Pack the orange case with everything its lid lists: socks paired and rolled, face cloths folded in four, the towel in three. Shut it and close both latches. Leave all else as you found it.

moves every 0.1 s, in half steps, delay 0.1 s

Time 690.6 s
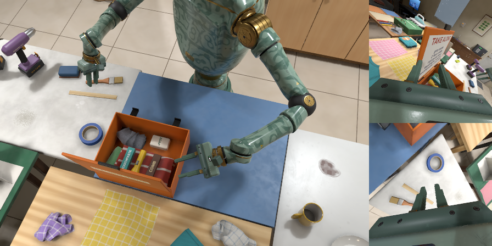C561 R395791460481594470436465432022e421764543 L490756346404523483478476594041e599745401

L493464463489516518500
L493464463489516518500
L494472470492512515500
L496486487496506507500
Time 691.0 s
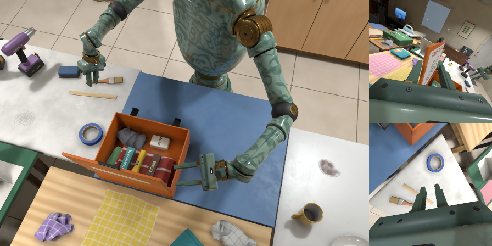C561 R394791460481594470436465432022e420764543 L488748338400508495493482598041e585754399

hold
hold
hold
L474504489501500499497
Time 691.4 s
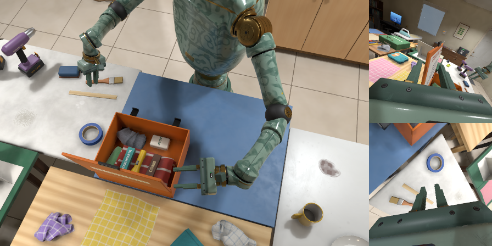C561 R394791460481594470436465432022e420764543 L488746336400505498497484599041e581754398

L447508481
L444504489500498500497
L456500500
L466500504500500500497
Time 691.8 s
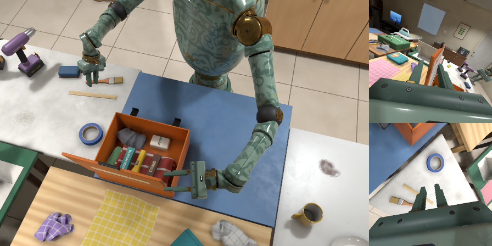C561 R394791460481594470436466432022e420764543 L479747333400505498497483599035e572755396

L466500504
L477500502500500500497
hold
hold
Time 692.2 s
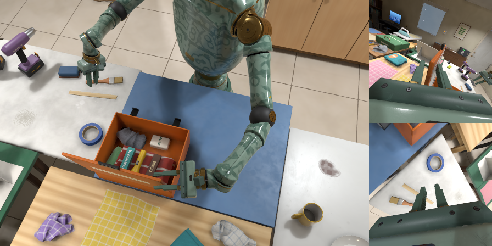C561 R394791460481594470436465432022e420764543 L472747334400505498497483599029e567755395

hold
hold
L501498504497502500497
L504498510496504501500
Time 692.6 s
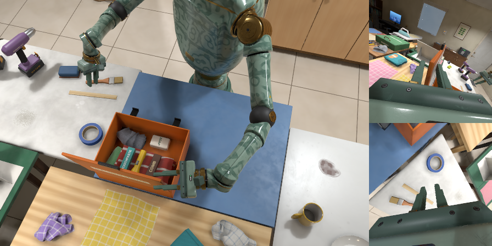C561 R394791460481594470436465432022e420764543 L472747334400505498497483599029e567755395

L506496519493506504497
L509494527488508505500
L507494529488508505497
L508496526490506504500
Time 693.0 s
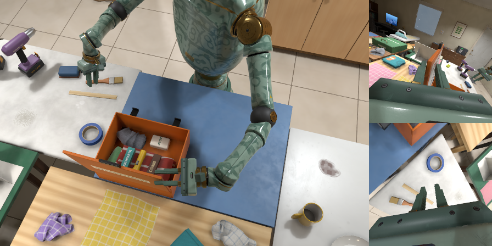C561 R394791460481594470436465432022e420764543 L473747338400503502501489599023e568756396

L508496526489506502500
L509496527487508504497
L511498539483510505500
L514500553479512506500e526514514
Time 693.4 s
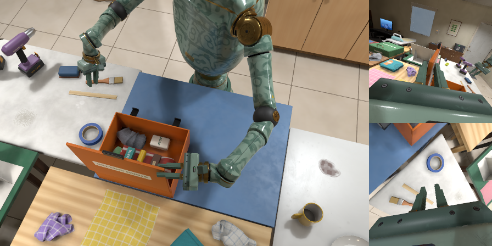C561 R394791460481594470436465432022e420764543 L475746343400501507507498600017e571759398

L514500550479512506500
L511502539481512504500
L510504534484510504500
L510504534484510504500
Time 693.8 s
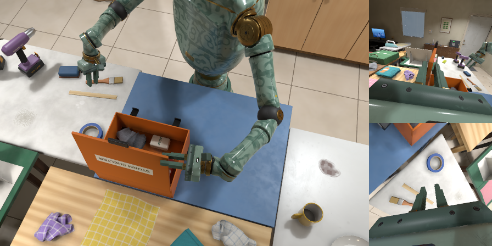C561 R394791460481594470436465432022e420764543 L478746353401499515515514598017e576762401

L510506534486508502500
L509506533486508502497
L509508533484508504500
L509506530484506504500
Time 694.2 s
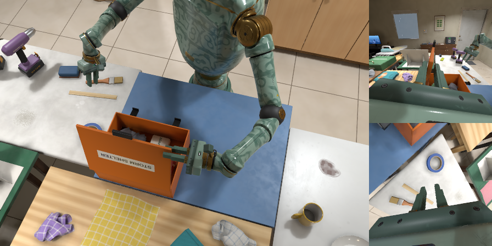C561 R394791460481594470436465432022e420764543 L480748361402499522521526594015e578764403

L506504519
L503500509497502500500
hold
hold
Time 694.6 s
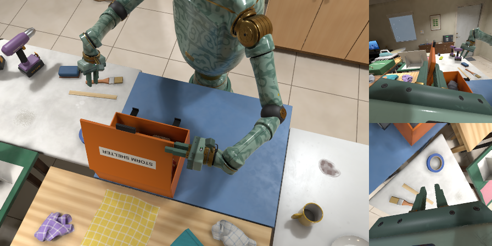C561 R394791460481594470436465432022e420764543 L481749365403499525523533592014e580766405

hold
hold
L508510526486504502500
L516522553474506505500
L519528562470504506500
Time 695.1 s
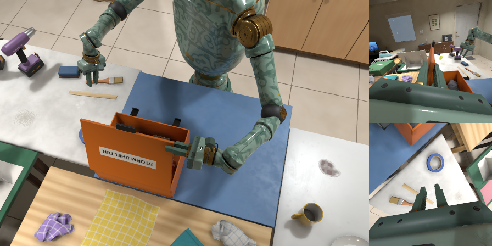C561 R394791460481594470436465432022e420764543 L481750367403499526524537590014e581767406

L518530560470502509500
L516534559468502510500
L515538554470500509500e521534549
L515542551470500509500
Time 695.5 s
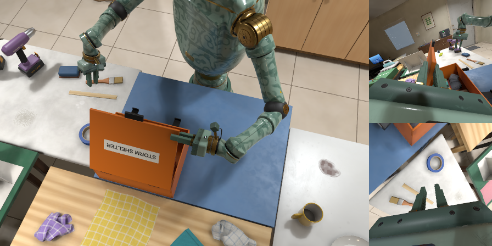C561 R394791460481594470436465432022e420764543 L485757381404500528523558578014e586775416

L514544550470502509500
L514546547470502509500
L513550543470500509500
L511554541470500509500
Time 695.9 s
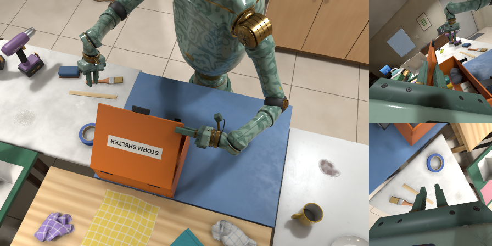C561 R394791460481594470436465432022e420764543 L489767391404500528518576562014e589782428

L510556537470500509500
L509558533470500509500
L509558530470500509500
L509556524473500509500
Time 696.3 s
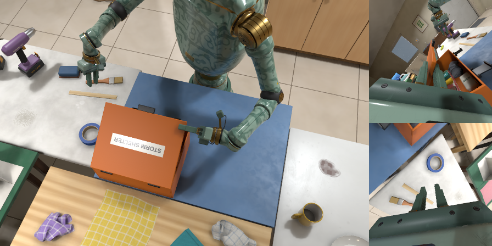C561 R394791460481594470436465432022e420764543 L491779400404500528512590543015e588789441

L511554520474502508500
L511552515476500506500
L511548512479500506500
L508542509480500505500
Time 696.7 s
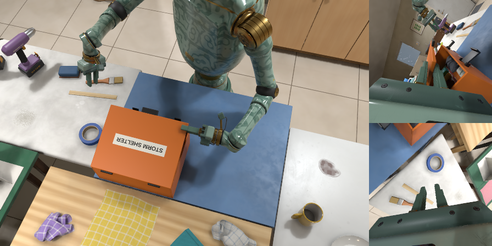C561 R394791460481594470436465432022e420764543 L493792404404500528507597523015e585792450

L508536506483500505500
L507532504487500504500
L503526503489500502500
L501514501493500501500
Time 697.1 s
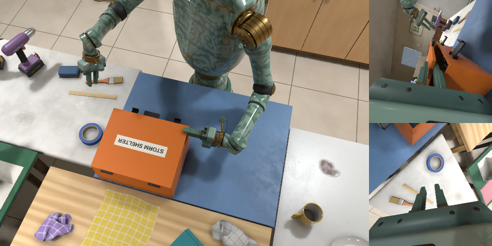C561 R394791460481594470436465432022e420764543 L495800406404500528503599510015e582793454

hold
hold
hold
L504500499
L509500497499500501500
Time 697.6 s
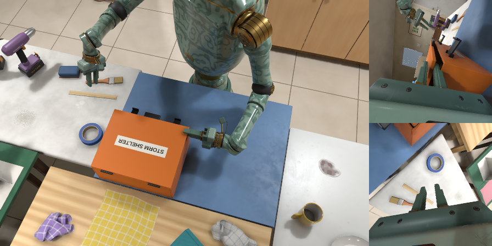C561 R394791460481594470436465432022e420764543 L495802406404500528502600507015e582794454

L511500498
L514500498
L514500498
L513500496
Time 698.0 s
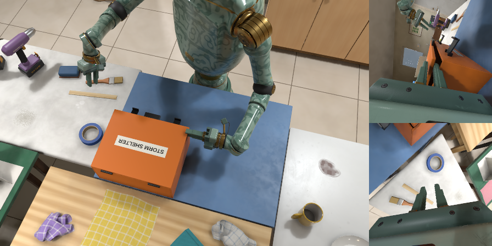C561 R394791460481594470436465432022e420764543 L497803406404500528502600506015e583793454

L513500496
L514498498500500500503
L517496498
L520496495
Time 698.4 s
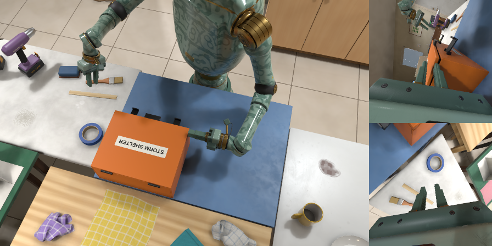C561 R394791460481594470436465432022e420764543 L500803405404500528502600506018e584793454

L520496495501500499500
L517496495
L511496498
L504498499501500501503
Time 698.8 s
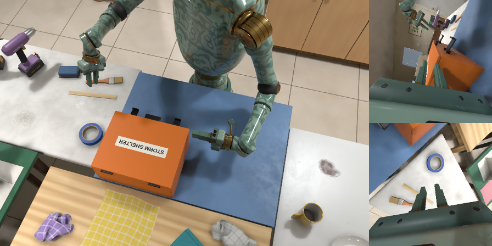C561 R394791460481594470436465432022e420764543 L504802404404500528502600507018e587792453

L500500500
hold
hold
hold
R513506499494498503497 L494484500496502490500
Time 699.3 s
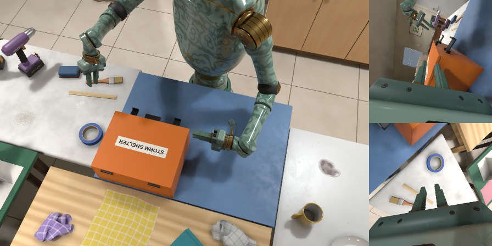C561 R394791460481594470436465432022e420764543 L504802404404500528502600508021e588791453

R524514499490494507496 L490470498492502480500
R528516501487492509500 L490466498492500477500
R528516501487494509500 L489468500494500476503
R530518497486494508500 L477478499491502473500
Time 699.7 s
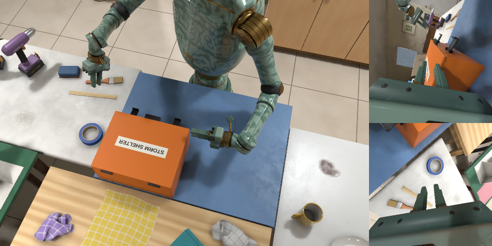C561 R399794460479591463440458432018e423768547 L502797403405512528514599503021e591790450

R530522494486492508495 L466490499490502471503
R531522495487492509500 L462496500490500471500
R531522495484492509500 L463496501488500470503
R531522495484492509500 L463494501490502468500
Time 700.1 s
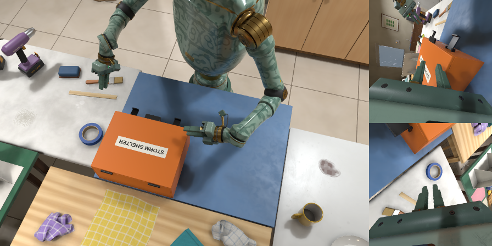C561 R405799459475585453447447434013e427774554 L496794403410535527535594496027e592787442

R531520495485492511497 L463494501491502470504
R533522494485492511500 L465494500490500468500
R533522494484492509500 L465492500488500470503
R531522495484492509500 L466492502490502471500
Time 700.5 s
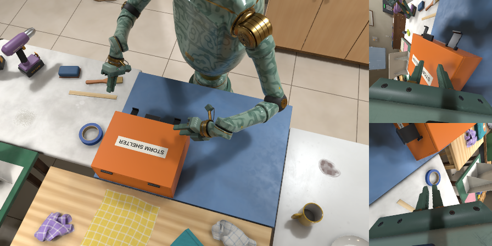C561 R412803458472576442455436437010e433779560 L487793403422558525557582489034e589782427

R533522497486492508497 L466494502491502470503
R533522497486492508500 L466494499490500468500e443472444
R531522495484492509500 L466494499490500468513
R534522493483492511500 L462502500490502468500
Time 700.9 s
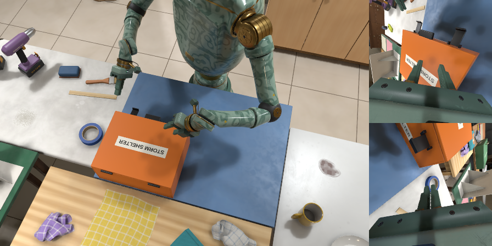C561 R419809457471567432464426443004e438783566 L479792403438576520574565482040e578776413

R537524490483492511500 L457510501490502468512
R536526489484492509500 L455514501490500468500
R537526490484490512495 L453514503488500467513
R539524492484490512500 L453512503488502467500
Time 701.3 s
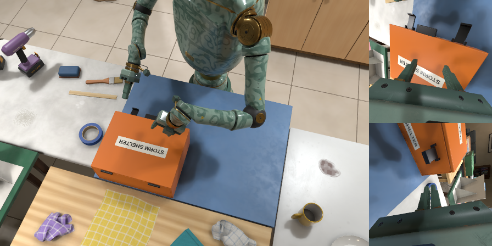C561 R427814454470556422473417451004e445786570 L470794403459590514587543477065e560770405

R537524490483492511500 L456510503488502467512
R539524489481492509500 L455510501488502467500
R537524490484492509500 L457514501490502468510
R533522483487492509500 L469526505490500474500
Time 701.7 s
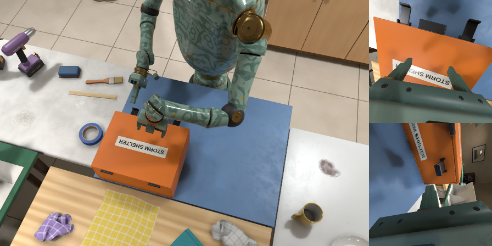C561 R436820452472542414484409461000e454790572 L460797403484599506595517473090e538762403

R528518474490494507500 L481538506492500480500
R516510482494498503500 L493528504496500490500
R506502495499500501500
R501498501
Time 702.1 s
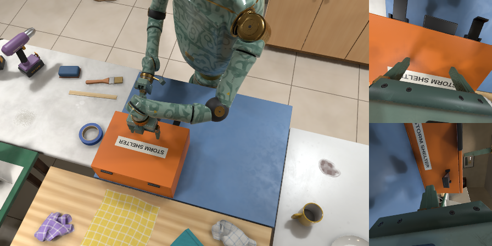C561 R441824448474534410490406467000e462793569 L455803404500600500596500472100e526760407

L500500500500500500500
L500500500
hold
R499498499
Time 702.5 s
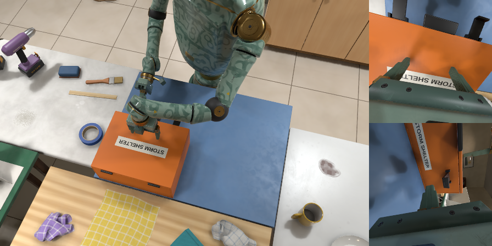C561 R441824448474534410490406467000e462793569 L455803404500600500596500472100e526760407

R494494484 L500504500
R487492468 L500512500
R488494467 L500516500
R494494473 L500516500
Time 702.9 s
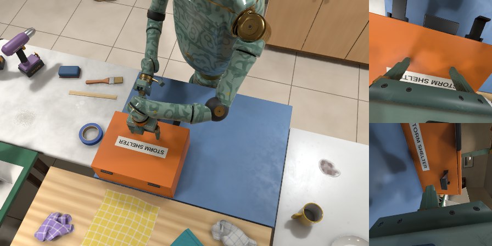C561 R440823444474534410490406467000e460793565 L455805404500600500596500472100e526760408

R498496486 L501512501
hold
hold
hold
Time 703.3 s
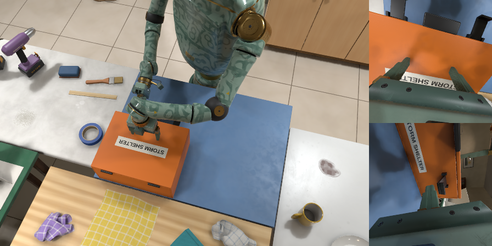C561 R439822441474534410490406467000e459793562 L455805403500600500596500472100e526761408

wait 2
R499500499
R497500500
R497500500
R499500499
hold
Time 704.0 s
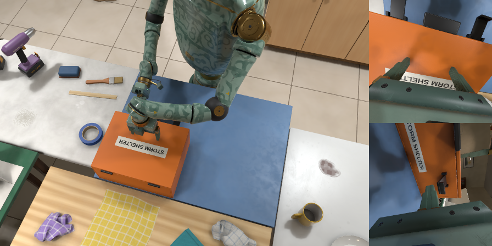C561 R439822441474534410490406467000e459793562 L455805403500600500596500472100e526761408

hold
R500494500
R500486500
R500482500
R499484501
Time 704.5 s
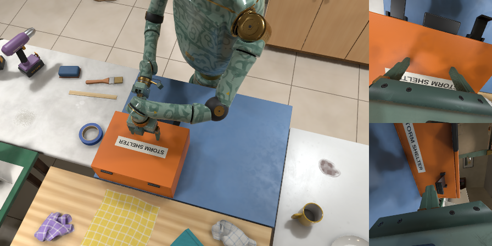C561 R439821441474534410490406467000e458793562 L455805403500600500596500472100e526761408

R499482499
R499480496
R500478494
R499478493
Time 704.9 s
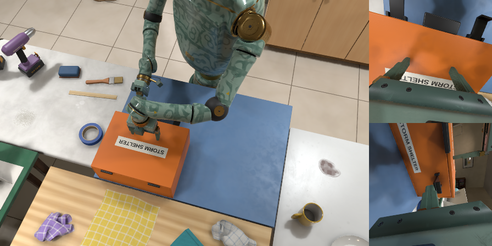C561 R439817441474534410490406467000e456792562 L455805403500600500596500472100e526761408

R496480490
R495482488
R495482486
R495484483
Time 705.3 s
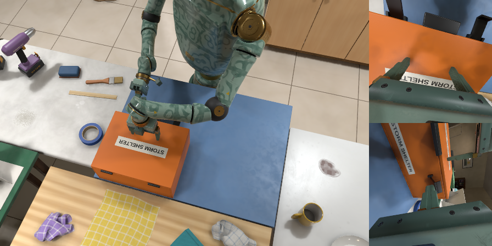C561 R438812439474534410490406467000e454791561 L455805403500600500596500472100e526761408

R495488483
R496492484
R496494484
R496496484
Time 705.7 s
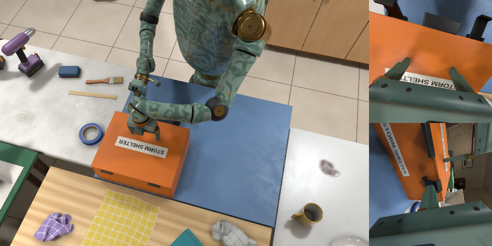C561 R437809436474534410490406467000e453791558 L455805403500600500596500472100e526761408

R496498487
R498498489
R499498493
hold
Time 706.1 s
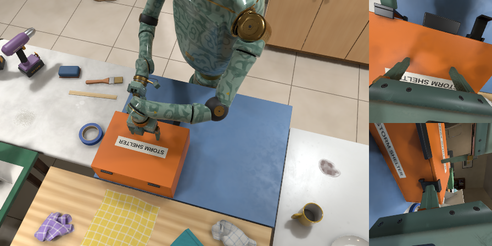C561 R437809433474534410490406467000e452790555 L455805403500600500596500472100e526761408

hold
R497498491
R498498489
R496498487
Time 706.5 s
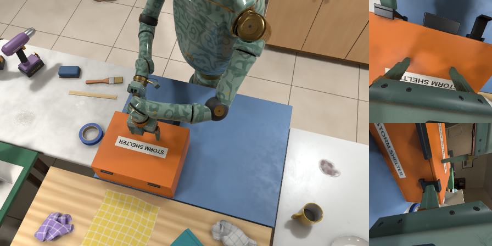C561 R436809433474535410490406467000e452790555 L455805403500600499596500472100e526761408

R496498484
hold
hold
hold
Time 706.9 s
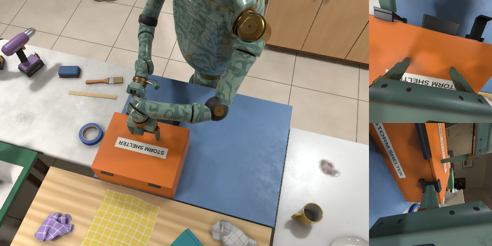C561 R436809432473535410490406467000e451790553 L455805403500600499596500472100e526761408

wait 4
R502498496 L503498503
R503498500 L498486504501500501490e497500500
L477482510e477494510
L457488524500500500482e454488521
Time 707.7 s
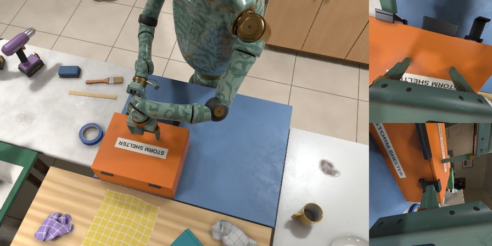C561 R436809432473535410490406467000e452790554 L455804404500600500596500472098e526761408

R503498500 L447490528e447484528
L445494526500500500495
L450498525
R501500501 L455504525500500500495
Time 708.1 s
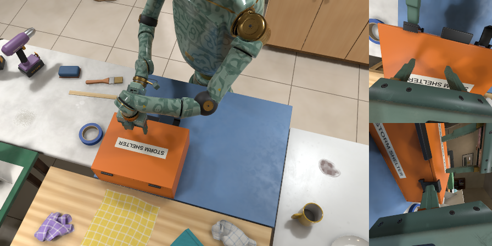C561 R436809432474534410490406467000e452790554 L444802409500600500596500472075e515757414

L455504525
L458506523
L474510513
L493512504
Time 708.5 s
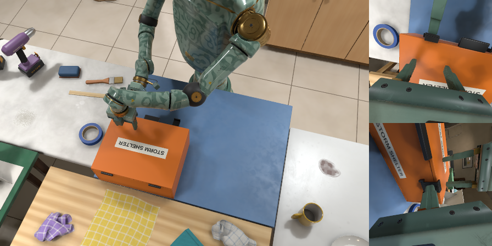C561 R436809432474534410490406467000e452790554 L434803414501600500596499472070e505753421

L500514500
L501516499
L500518500
L500524500
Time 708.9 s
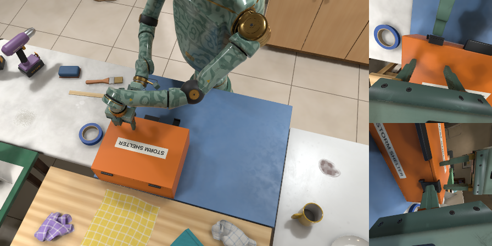C561 R436808432474534410490406467000e452790554 L433805415500600500596500472070e504753422

L500526500
hold
hold
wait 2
R493502496
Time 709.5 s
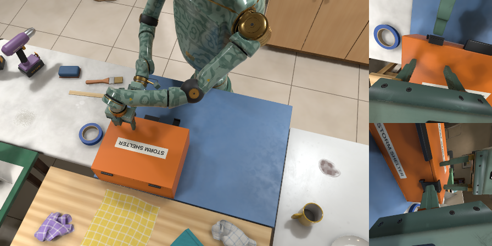C561 R437808432474534410491406467000e452790554 L432805415500600500596500472070e504753423

hold
hold
hold
R496502496 L500534500
R496502493 L500540500
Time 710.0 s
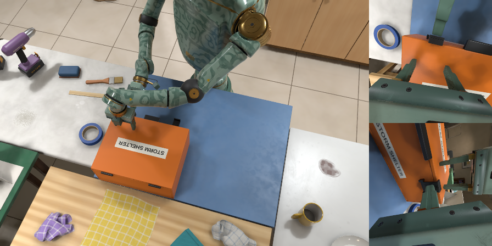C561 R436808432474534410491406467000e451790554 L432805415500600500596500472070e504753423

R493502490 L501542501
R492502486
R494504497 L494504497
hold
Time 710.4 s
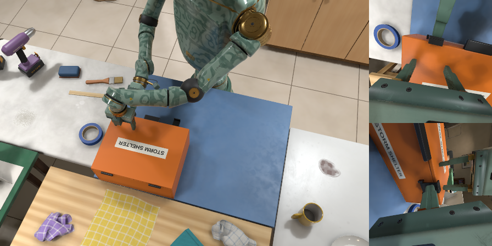C561 R436808431474534410491406467000e451790553 L432805415500600500596499472069e504753423

hold
L503504500
hold
hold
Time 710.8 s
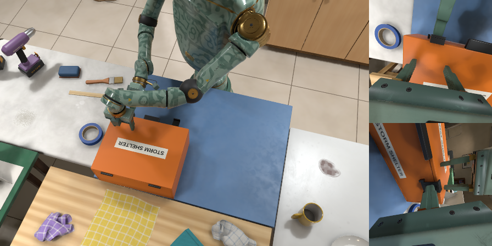C561 R436809431474534410490406467000e451790553 L431805414500600500596500472069e503752423

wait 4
R503492500 L506512500
R503484503 L506520500
R501480499 L506530500
R499482496 L506536500
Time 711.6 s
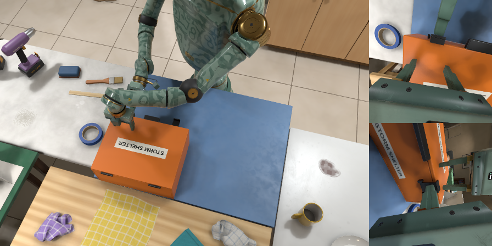C561 R436807432474534410490406467000e451790554 L431805414500600500596500472069e503752423

R496490490
R494498484 L506538500
R494502484
R492502483 L507538502
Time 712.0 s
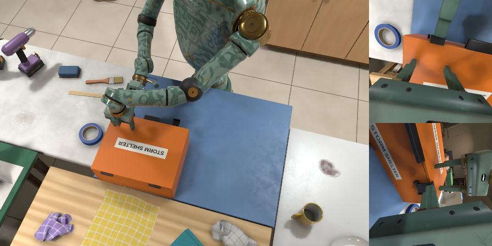C561 R436804431474534410491406467000e450789552 L431805414500600499596500472069e503752423

R492502480
R492504480 L507538504
R491504478
R491504476
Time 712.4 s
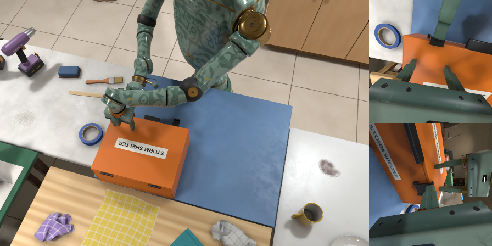C561 R436805430474534410490406467000e450789551 L431805414500600499596500472069e503752423

hold
hold
R492502483 L507536504
R496502493
R500502500 L506534503
